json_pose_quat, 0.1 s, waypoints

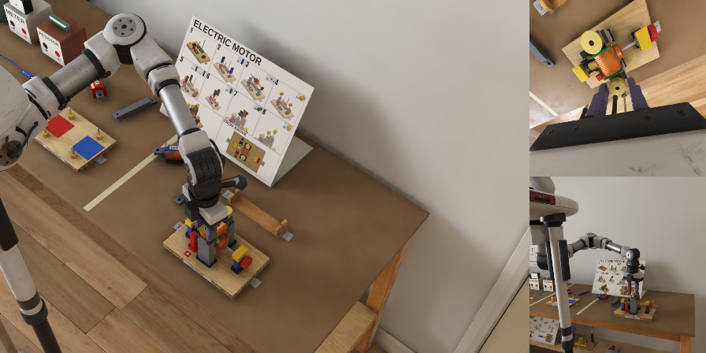R 472 -379 951, 0 0 -100, -24 -97 0, 35. Base. Camera -206 -1012 2277, 52 37 -77, 63 -78 5
{"arm": {"position": [0.472, -0.379, 0.951], "rotation": [0.001, -0.992, 0.123, -0.002], "gripper": 0.035}, "base": [0.000, 0.000, 0.000]}

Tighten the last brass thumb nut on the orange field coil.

{"arm": {"position": [0.471, -0.379, 0.951], "rotation": [0.000, -0.970, -0.244, 0.000]}, "base": [0.001, 0.000, -0.001]}
